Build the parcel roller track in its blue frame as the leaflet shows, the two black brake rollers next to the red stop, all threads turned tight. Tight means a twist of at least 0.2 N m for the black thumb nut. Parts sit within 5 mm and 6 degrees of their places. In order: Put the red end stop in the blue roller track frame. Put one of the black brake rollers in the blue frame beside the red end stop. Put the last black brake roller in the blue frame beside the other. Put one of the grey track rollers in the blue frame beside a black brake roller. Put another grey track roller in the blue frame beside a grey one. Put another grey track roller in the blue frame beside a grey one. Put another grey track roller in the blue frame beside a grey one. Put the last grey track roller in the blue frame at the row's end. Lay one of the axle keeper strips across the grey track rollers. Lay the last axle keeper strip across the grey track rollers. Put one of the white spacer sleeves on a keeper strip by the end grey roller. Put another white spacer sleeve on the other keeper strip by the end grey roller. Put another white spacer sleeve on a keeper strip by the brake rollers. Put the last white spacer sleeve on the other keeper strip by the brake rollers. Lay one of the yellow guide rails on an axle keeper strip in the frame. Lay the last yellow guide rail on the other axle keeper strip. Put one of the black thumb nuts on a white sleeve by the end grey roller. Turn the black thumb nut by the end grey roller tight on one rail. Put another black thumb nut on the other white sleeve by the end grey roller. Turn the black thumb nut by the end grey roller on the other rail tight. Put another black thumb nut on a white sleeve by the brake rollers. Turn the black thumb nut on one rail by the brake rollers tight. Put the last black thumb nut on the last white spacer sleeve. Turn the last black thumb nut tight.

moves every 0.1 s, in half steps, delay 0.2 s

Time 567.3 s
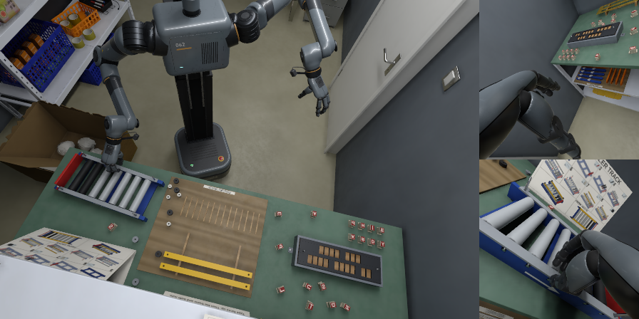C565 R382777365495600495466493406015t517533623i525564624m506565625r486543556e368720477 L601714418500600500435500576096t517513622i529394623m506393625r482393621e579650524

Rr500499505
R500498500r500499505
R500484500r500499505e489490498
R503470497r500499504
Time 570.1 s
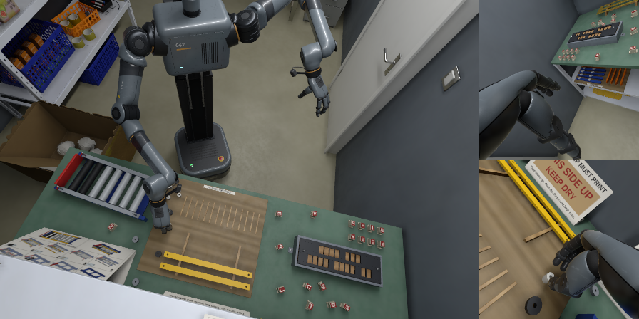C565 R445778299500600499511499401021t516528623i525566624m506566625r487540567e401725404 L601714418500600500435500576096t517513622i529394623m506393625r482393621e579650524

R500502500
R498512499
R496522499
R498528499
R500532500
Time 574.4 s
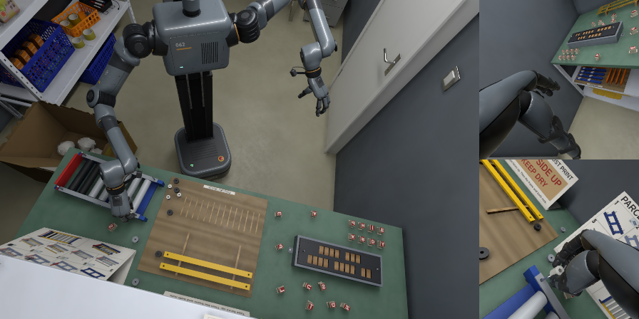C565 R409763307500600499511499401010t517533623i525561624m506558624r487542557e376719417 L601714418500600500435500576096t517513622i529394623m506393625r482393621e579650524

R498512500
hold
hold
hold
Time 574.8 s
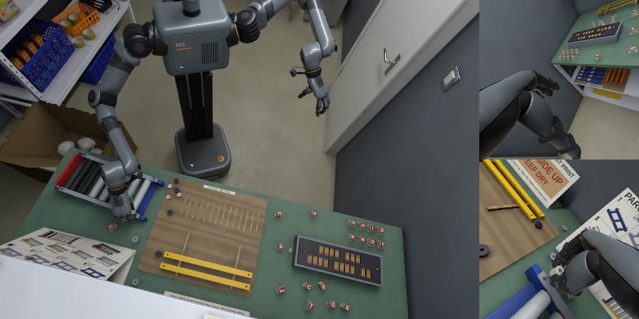C565 R409767307501600499511498401010t517533623i525561624m506558624r487542557e376720418 L601714418500600500435500576096t517513622i529394623m506393625r482393621e579650524

R500510502
R500522502
R500532500
R500534500
R500532500
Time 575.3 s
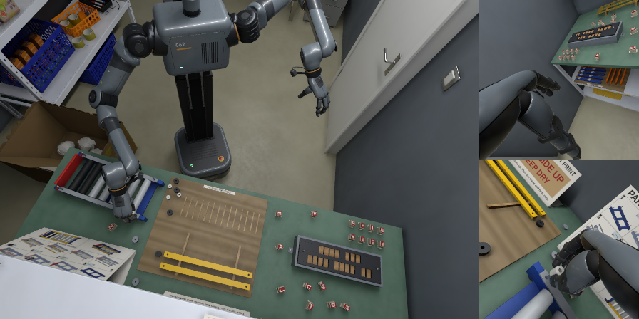C565 R409770307501600499511498401010t517533623i525561624m506558624r487542557e377721418 L601714418500600500435500576096t517513622i529394623m506393625r482393621e579650524

R500526500
R500514500
hold
hold
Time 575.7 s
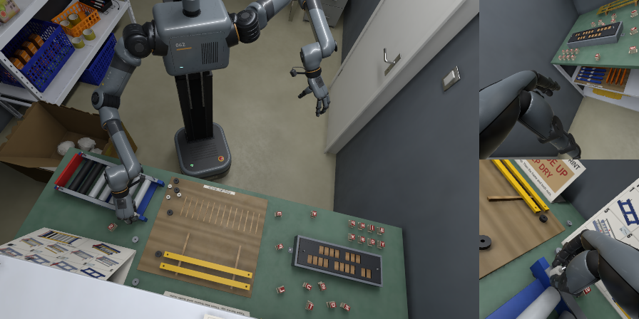C565 R409776307501600499511499401010t517533623i525561624m506558624r487542557e379723418 L601714418500600500435500576096t517513622i529394623m506393625r482393621e579650524

Rt500505499m500498499
Rt500502500i500499500m500499500
Rt500499500i500501500m500501500
Rt500499500i500502500m500501500
Rt500498500i500502500m500502500
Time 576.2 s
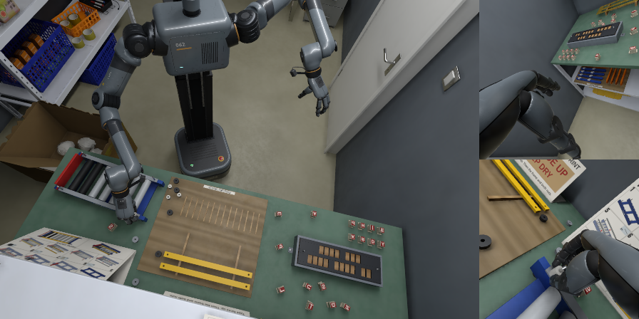C565 R409776307501600498511498401011t516532623i525561624m506559625r487542557e379723418 L601714418500600500435500576096t517513622i529394623m506393625r482393621e579650524

Rt500498500i500503500m500503500
Rt500498500i500502500
Rm500504500r500499504
Ri500501500r500498506
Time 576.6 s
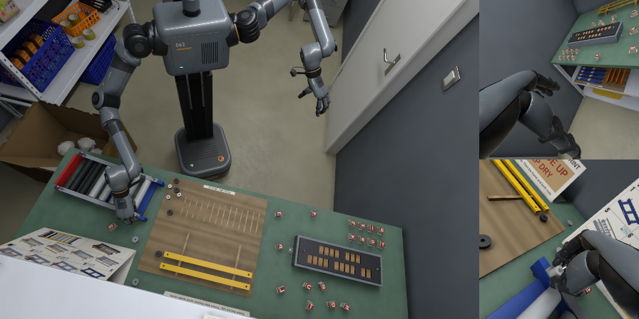C565 R409776307501600499511498401016t516530623i525564624m506562625r487542557e379723418 L601714418500600500435500576096t517513622i529394623m506393625r482393621e579650524

Rt500499500m500503500r500498506
R500498500r500499505
R500484500r500500504
R502464501
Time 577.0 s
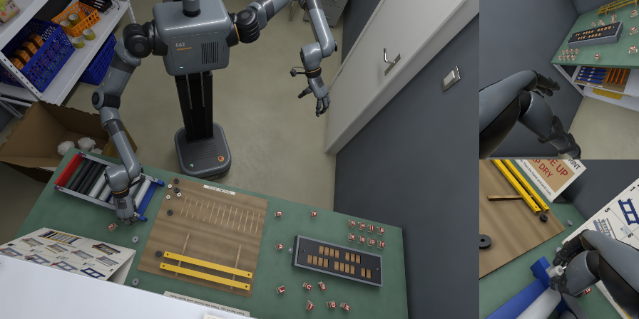C565 R409776307501600499511498401020t516529623i525565624m506565625r487540563e379723418 L601714418500600500435500576096t517513622i529394623m506393625r482393621e579650524

R515440511500494500500e478480501
R530430524500486500500
R553446541500474500500
R571474555502466500500
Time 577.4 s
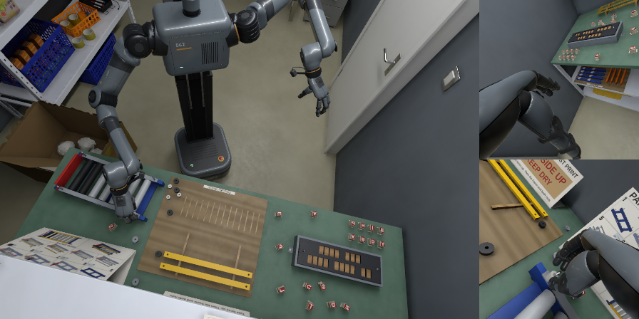C565 R411767309501600498514498401020t516528623i525565624m506566625r487540566e376721418 L601714418500600500435500576096t517513622i529394623m506393625r482393621e579650524

R578492559502462501500
R580502559502462501500
R578518557502464500500
R568536553502468500500
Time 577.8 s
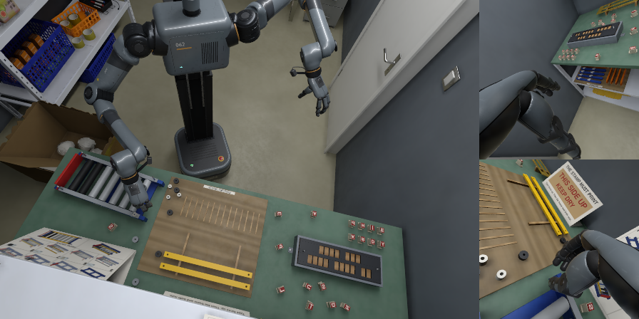C565 R426761320500600499538499407021t516528623i525565624m506566625r487540566e373719421 L601714418500600500435500576096t517513622i529394623m506393625r482393621e579649524

R551556539502476500500
R533568525501484498500
R517562512500490498500
R508546506
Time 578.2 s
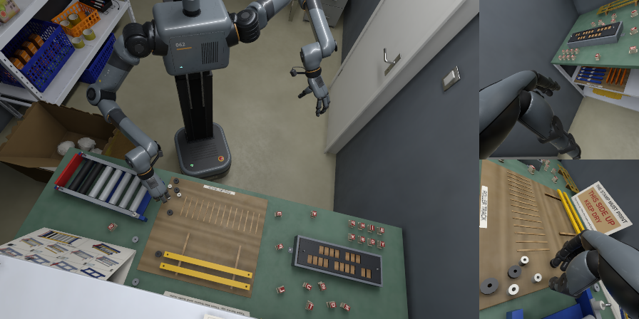C565 R439771330500600500556500417021t516528623i525565624m506566625r487540566e374721423 L601714418500600500435500576096t517513622i529394623m506393625r482393621e579649524

R500524502
hold
hold
hold
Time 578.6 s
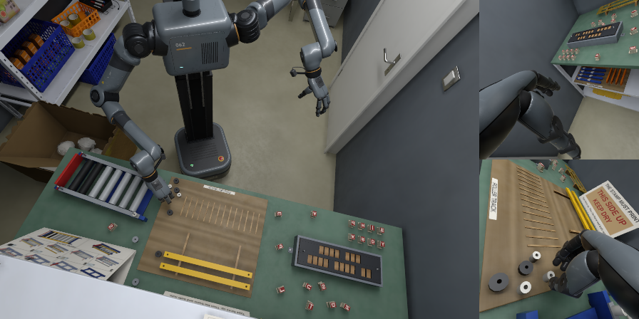C565 R441779331500600499559500419021t516528623i525565624m506566625r487540566e376724424 L601714418500600500435500576096t517513622i529394623m506393625r482393621e579649524

R501510498
R501522498
R500528498
R500530498500500502500
R500526500
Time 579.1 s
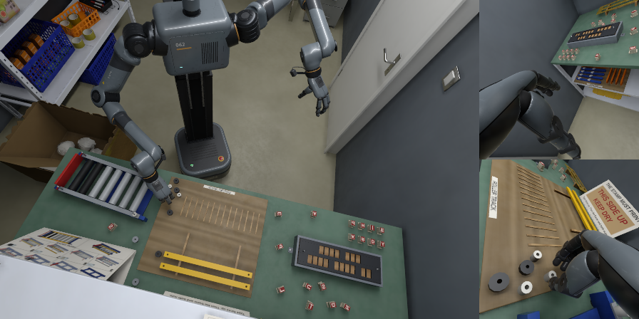C565 R441781330500600500559499419021t516528623i525565624m506566625r487540566e377725424 L601714418500600500435500576096t517513622i529394623m506393625r482393621e579649524

R500522500
R500514500
hold
hold
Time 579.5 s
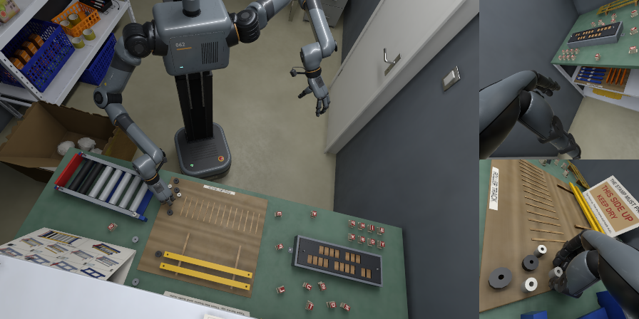C565 R441787330499600500559500419021t516528623i525565624m506566625r487540566e379726424 L601714418500600500435500576096t517513622i529394623m506393625r482393621e579649524

hold
Rt501505500i500496500m500495500
hold
Ri500496500m500495500
Rt500504500i500496500m500495500
